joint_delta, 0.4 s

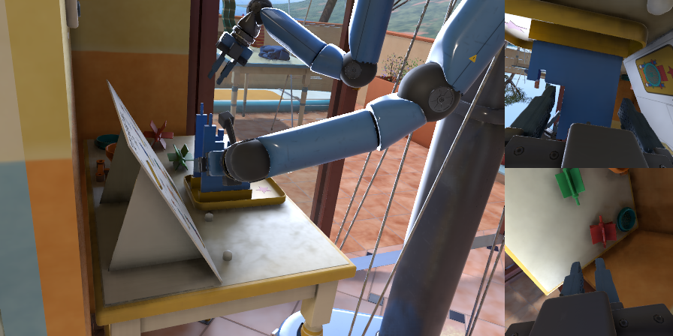R joints 49 -5 122 17 -92 -122, 389 -472 233, 49 -11 -86, 84 -20 50, 20. L joints -19 17 52 71 -67 77, 476 -130 105, -4 -91 -42, 100 -4 0, 89. Torso joints 815. Base. Camera 757 700 471, -37 -84 -39, -93 36 9

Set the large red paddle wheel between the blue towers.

R481524430492548503500 L516479561482472534500 B500500500
